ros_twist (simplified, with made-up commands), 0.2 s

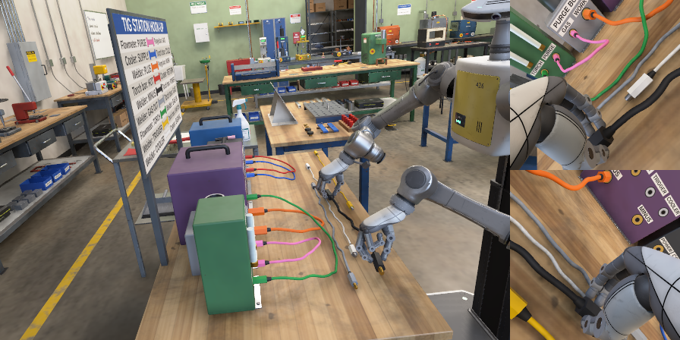R 564 -148 24, 2 -21 -98, 100 10 0, 21, tips 16 32 134, 25 70 135, 7 67 135, -11 44 68. L 549 317 48, 3 21 -98, -99 12 0, 20, tips 16 -32 134, 26 -67 135, 7 -68 135, -12 -47 60. Base. Camera 864 1138 650, -1 -93 -36, -99 5 -9

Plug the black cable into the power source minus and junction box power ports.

right_twist: {linear: {x: 0.001, y: 0.000, z: 0.077}, angular: {x: 0.00, y: 0.00, z: 0.00}}
right_gripper: {position: 0.004}
right_thumb: {thumb_x: 0.000, thumb_y: 0.000, thumb_z: 0.000}
right_index: {index_x: 0.000, index_y: 0.000, index_z: 0.000}
right_middle: {middle_x: 0.000, middle_y: 0.000, middle_z: 0.000}
right_ring: {ring_x: 0.000, ring_y: 0.000, ring_z: 0.000}
left_twist: {linear: {x: 0.000, y: 0.000, z: 0.000}, angular: {x: 0.00, y: 0.00, z: 0.00}}
left_gripper: {position: 0.005}
left_thumb: {thumb_x: 0.000, thumb_y: 0.000, thumb_z: 0.000}
left_index: {index_x: 0.000, index_y: 0.000, index_z: 0.000}
left_middle: {middle_x: 0.000, middle_y: 0.000, middle_z: 0.000}
left_ring: {ring_x: 0.000, ring_y: 0.000, ring_z: 0.000}
cmd_vel: {linear: {x: 0.000, y: 0.000}, angular: {z: 0.00}}
